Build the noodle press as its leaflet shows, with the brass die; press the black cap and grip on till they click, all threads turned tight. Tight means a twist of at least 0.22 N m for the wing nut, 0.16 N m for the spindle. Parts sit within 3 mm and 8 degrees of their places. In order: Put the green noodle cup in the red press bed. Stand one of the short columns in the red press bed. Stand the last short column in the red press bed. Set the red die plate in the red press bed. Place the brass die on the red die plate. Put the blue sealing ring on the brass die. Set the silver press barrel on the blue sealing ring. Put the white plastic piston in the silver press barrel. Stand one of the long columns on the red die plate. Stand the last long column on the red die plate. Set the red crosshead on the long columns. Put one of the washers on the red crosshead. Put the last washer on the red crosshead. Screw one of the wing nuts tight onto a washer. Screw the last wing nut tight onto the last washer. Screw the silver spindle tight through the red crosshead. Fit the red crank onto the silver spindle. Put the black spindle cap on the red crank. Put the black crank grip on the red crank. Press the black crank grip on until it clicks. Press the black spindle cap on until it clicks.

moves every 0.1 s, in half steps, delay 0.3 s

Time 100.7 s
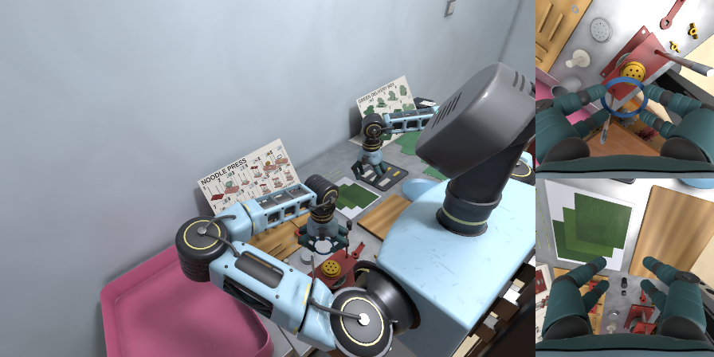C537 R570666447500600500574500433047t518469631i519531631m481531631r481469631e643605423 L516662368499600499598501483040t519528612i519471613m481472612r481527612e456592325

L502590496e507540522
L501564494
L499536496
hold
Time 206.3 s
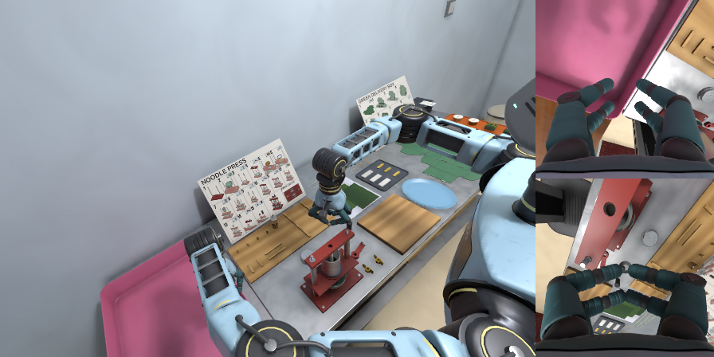C537 R526652385499600500407499537006t518490610i519511610m481507608r481494608e592601428 L444667342500600500549500587028t518522631i519478631m481477631r481523631e486600278

R527524491
R516530496
R508524499
R504514498
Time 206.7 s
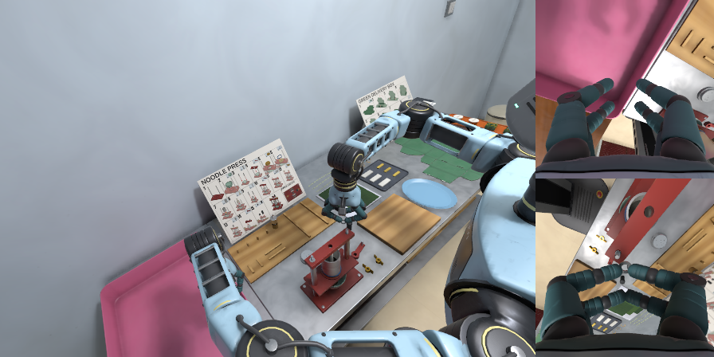C537 R534651382499600500404499527006t518490610i519511610m481507608r481494608e594601430 L444667342500600500549500587028t518522631i519478631m481477631r481523631e486600278

R502506499
hold
hold
hold
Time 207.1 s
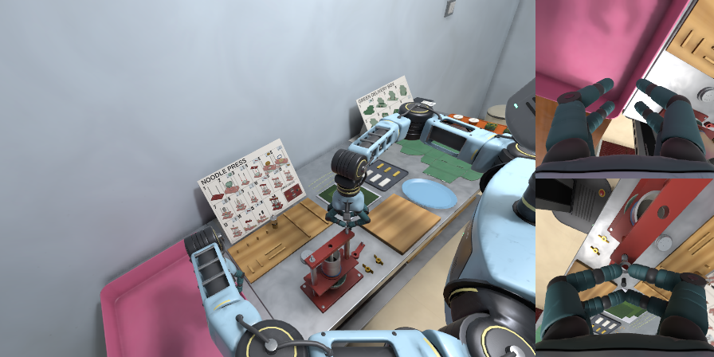C537 R535654382500600500404500526006t518490610i519511610m481507608r481494608e595603430 L444667342500600500549500587028t518522631i519478631m481477631r481523631e486600278

R504504498
R504506498
R504508498
R504506498
R504506498
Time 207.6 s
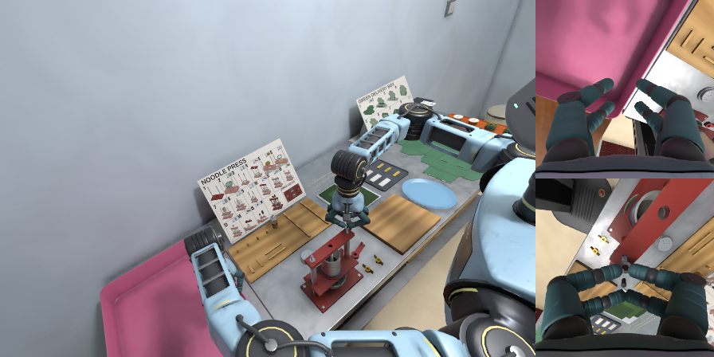C537 R535655382500600500404500526006t518490610i519511610m481507608r481494608e594603430 L444667342500600500549500587028t518522631i519478631m481477631r481523631e486600278

hold
R504506500
R503506501
R503506501
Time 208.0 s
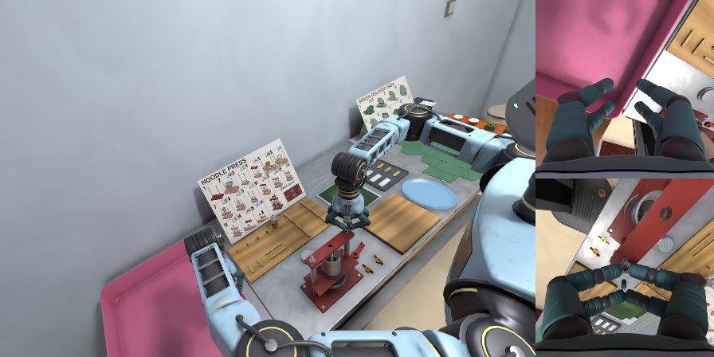C537 R535656382500600500404500526006t518490610i519511610m481507608r481494608e594604430 L444667342500600500549500587028t518522631i519478631m481477631r481523631e486600278

R502504499
hold
R502502499
hold
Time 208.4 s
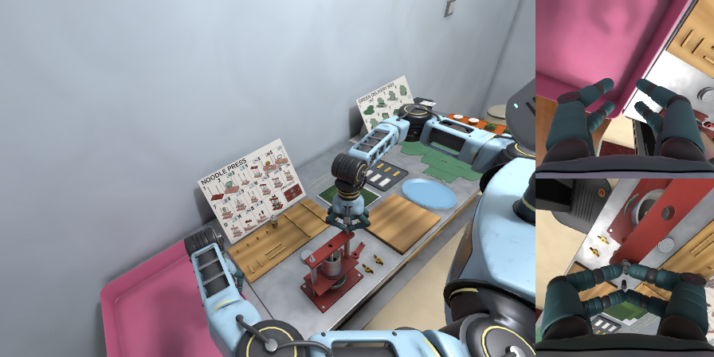C537 R535657382500600500404500526006t518490610i519511610m481507608r481494608e594604430 L444667342500600500549500587028t518522631i519478631m481477631r481523631e486600278

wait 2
R504506500
R504514500
R504520500
R503518501
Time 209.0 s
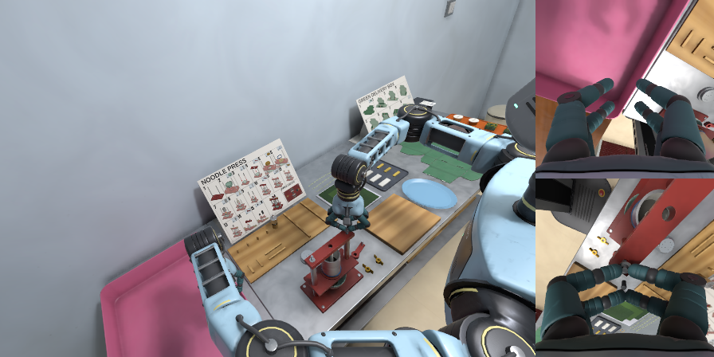C537 R535658382500600500404500526006t518490610i519511610m481507608r481494608e594604430 L444667342500600500549500587028t518522631i519478631m481477631r481523631e486600278

R503512501
hold
hold
Rt500503499i500496498r500502499
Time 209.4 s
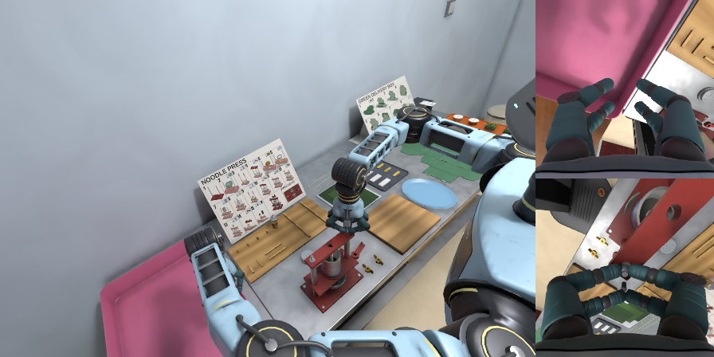C537 R535661382500600500404500526006t518490610i519511609m481507608r481494608e594606430 L444667342500600500549500587028t518522631i519478631m481477631r481523631e486600278

R504498500t500501499i500498499m500499499r500501499
Rt500499500i500501500m500501500r500499500
R504496500t500496500i500503500m500503500r500497500
R502486499t500494500i500506500m500505500r500495500
R502474499t500493500i500508500m500509500r500489500
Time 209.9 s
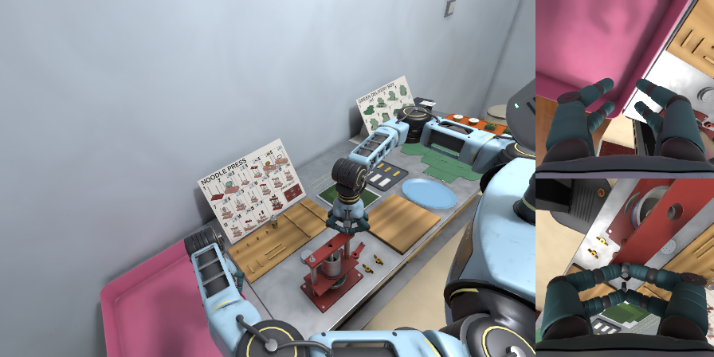C537 R535661382500600500404500526006t518490610i519512610m481507608r481494608e595606430 L444667342500600500549500587028t518522631i519478631m481477631r481523631e486600278

R502466499i500504500
R502466499m500506501
R503476501
R504488500
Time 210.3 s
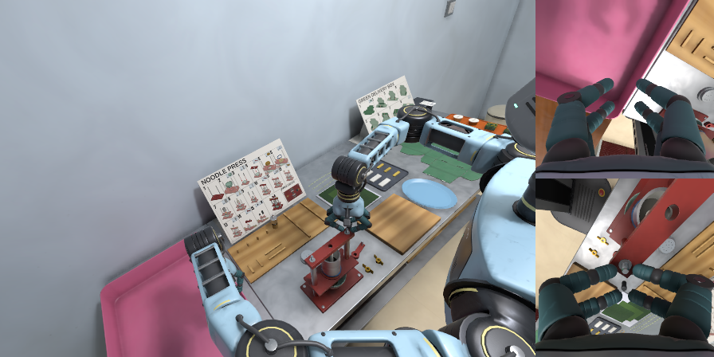C537 R535658382500600500404500526020t518482610i519518610m481515609r481485609e594604430 L444667342500600500549500587028t518522631i519478631m481477631r481523631e486600278

Rm500501500
hold
hold
Rt500499502i500502502m500502502r500498503
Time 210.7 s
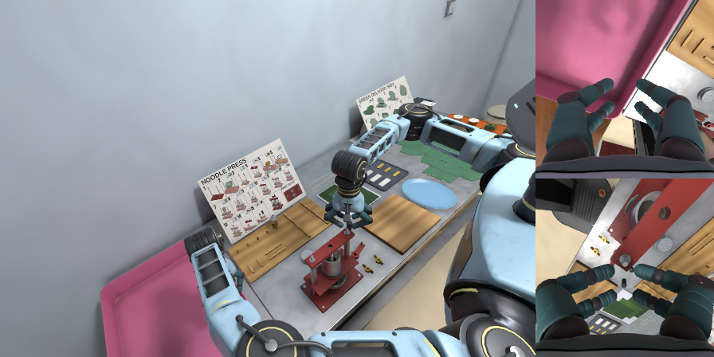C537 R535655382500600500404500526021t518482610i519518610m481518609r481482609e595603430 L444667342500600500549500587028t518522631i519478631m481477631r481523631e486600278

Rt500489513i500511513m500512513r500488514
Rt500473520i500529521m500529521r500471522
Rt500462518i500540519m500541519r500460519
Rt500465509i500536510m500536511r500464510
Ri500524502m500524502r500476502
Rt500490499
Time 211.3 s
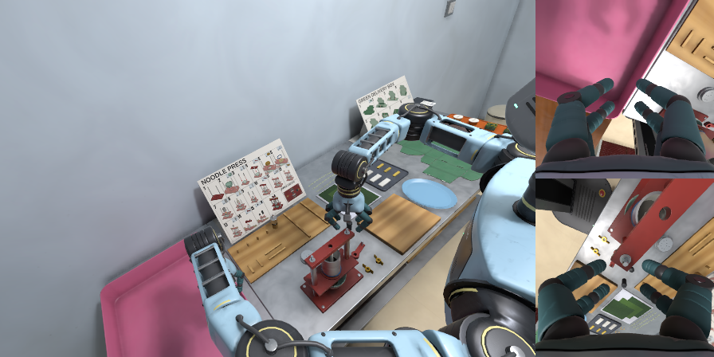C537 R535655382500600500404500526070t519456630i519542629m481542629r481458629e595603430 L444667342500600500549500587028t518522631i519478631m481477631r481523631e486600278

Rt500497499m500504499
hold
R504488500t500512500i500488500m500488500r500512500
R504468500500498500500
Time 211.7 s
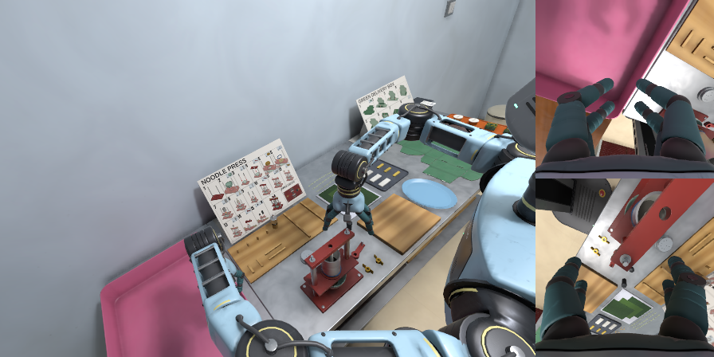C537 R535655382500600500404500526112t519434631i519566631m481566631r481434631e595603430 L444667342500600500549500587028t518522631i519478631m481477631r481523631e486600278

R520452500500488500500t500511500m500489500r500511500
R542450502500472500500t500511499i500490499m500490499r500510499
R572464502500450500500t500511500i500490500m500489500r500510500e549484523
R600482506500430500500t500511500i500489500m500489500r500511500
R604498507500426500500t500512500i500489500m500488500r500511500
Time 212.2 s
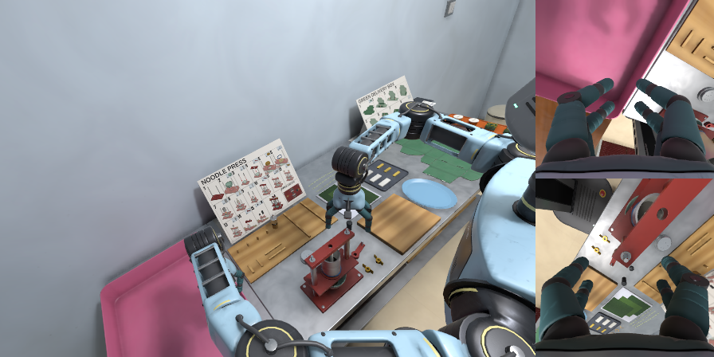C537 R536650382500600500403500523091t519447631i519554632m481554631r481446632e596601430 L444667342500600500549500587028t518522631i519478631m481477631r481523631e486600278

R591510506499436498500t500512500i500489500m500489500r500511500
R569524504499452498500t500512500i500489500m500489500r500511500
R555536501501462497500t500512500i500489500m500488500r500511500
R544564501501468497500t500512500i500488500m500488500r500512500
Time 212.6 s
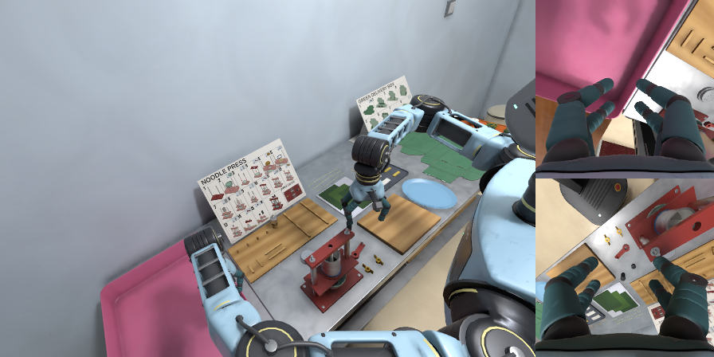C537 R551647382499600500401499487064t519462631i519542631m481541631r481458631e608601436 L445666342500600500549500587028t518522631i519478631m481477631r481523631e486600278

R537598500499474498500t500512500i500488500m500488500r500512500
R529624501499482498500t500506500i500487500m500488500r500513500
R519632499t500504500i500494500m500494500r500506500
R511628500t500502500i500494500m500495500r500506500e504556498
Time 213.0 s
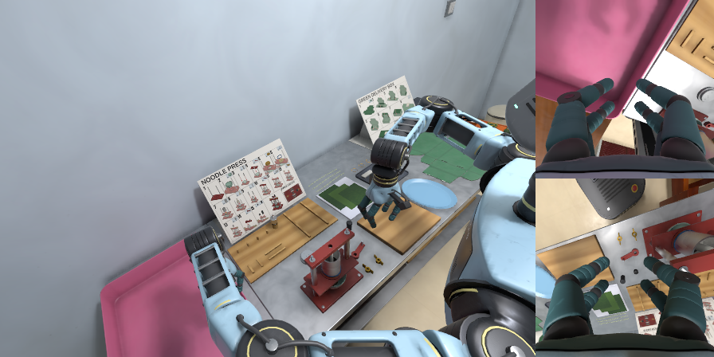C537 R560654383500600500407500465037t519477631i519529632m481527632r481471632e613606438 L444667342500600500549500587028t518522631i519478631m481477631r481523631e486600278

R504626498t500504499i500495498m500495498r500505498e498552496
R502622499t500509497i500487495m500487495r500513495
R502616499t500499500i500498500m500499500r500501500
R504596498t500497501
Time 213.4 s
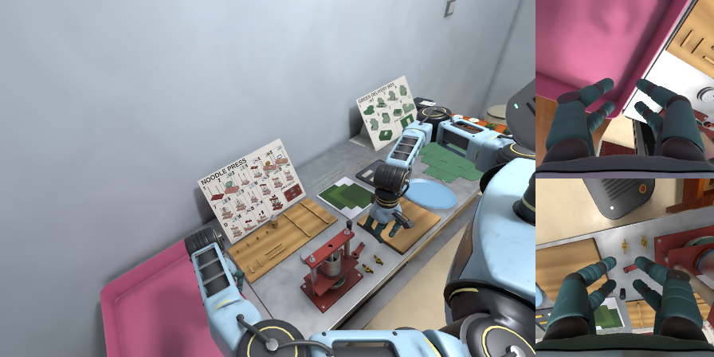C537 R562676383501600500409500459021t519482631i519520632m481519631r481481632e615616438 L445666342500600500549500587028t518522631i519478631m481477631r481523631e486600278

R504570498
R502544499r500498501
hold
R501508502
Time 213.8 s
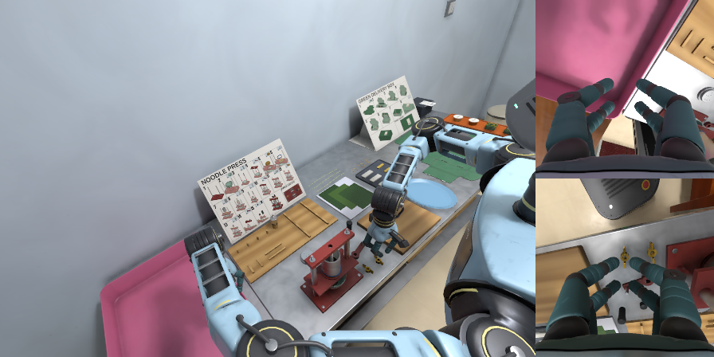C537 R562695383501600500409501459016t519484631i519515631m481515631r481484631e614624437 L444667342500600500549500587028t518522631i519478631m481477631r481523631e486600278

hold
hold
R502500499
hold
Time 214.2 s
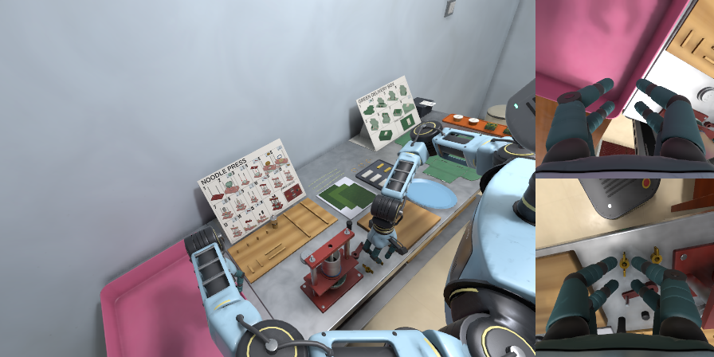C537 R562699383500600500409500459018t519483631i519516631m481517631r481483631e614625436 L444667342500600500549500587028t518522631i519478631m481477631r481523631e486600278

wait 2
R504514498
R504530498
R504538498
R504534498
R502522499
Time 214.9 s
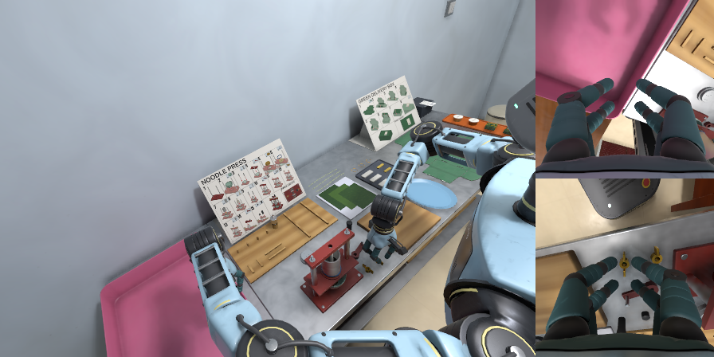C537 R562700383500600500409500459018t519483631i519516631m481517631r481483631e614626436 L445667342500600500549500587028t518522631i519478631m481477631r481523631e486600278

hold
R502502499
Rt500505500i500495500m500495500r500505500
hold
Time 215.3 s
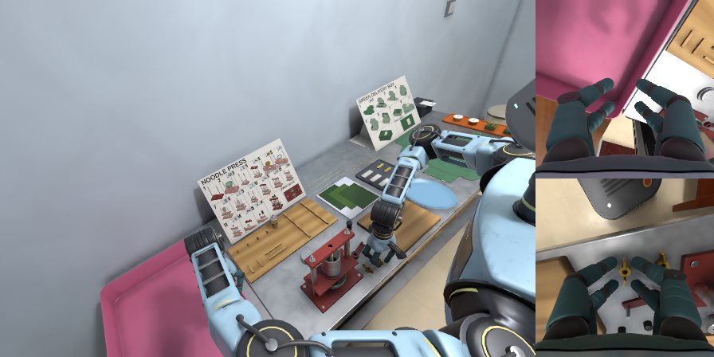C537 R562705383500600500409500459018t519483631i519516631m481517631r481483631e613628435 L445667342500600500549500587028t518522631i519478631m481477631r481523631e486600278

Rt500505500i500495500m500495500r500505500
Rt500505500i500495500m500495500r500505500
Rt500505500i500495500m500495500r500505500
Rt500505500i500495500m500495500r500505500
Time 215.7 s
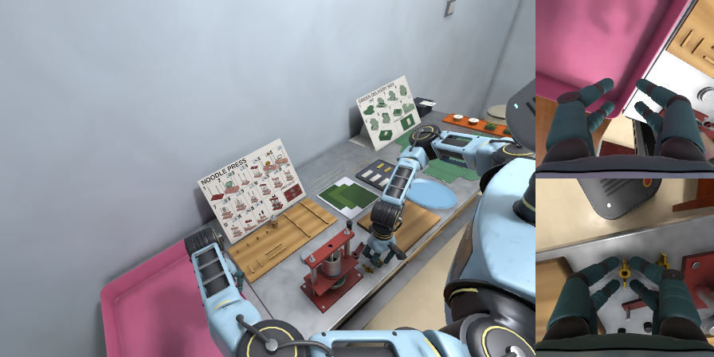C537 R563705383500600500409500459010t519487631i519513631m481513631r481487631e613628436 L445667342500600500549500587028t518522631i519478631m481477631r481523631e486600278

Rt500505500i500494500m500495500r500505500
Rt500506497i500490496m500491496r500509496
Rt500517490i500474484m500475484r500525484
Rt500526482i500462469m500463470r500538470
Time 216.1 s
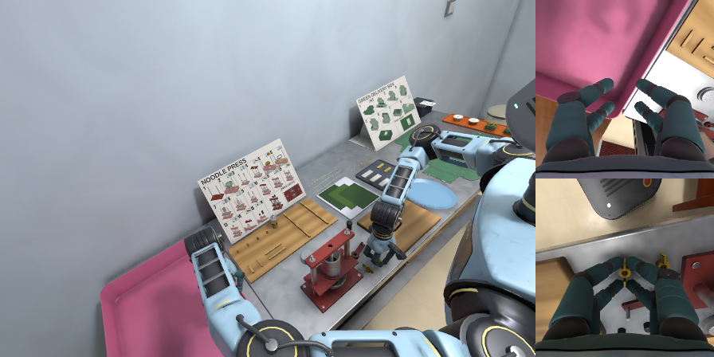C537 R563705383500600500409500459002t519492632i519509632m481509632r481491632e613628436 L445667342500600500549500587028t518522631i519478631m481477631r481523631e486600278

Rt500528480i500460465m500461466r500539466
Rt500527481i500461466m500461467r500539467
Rt500526482r500538468
hold
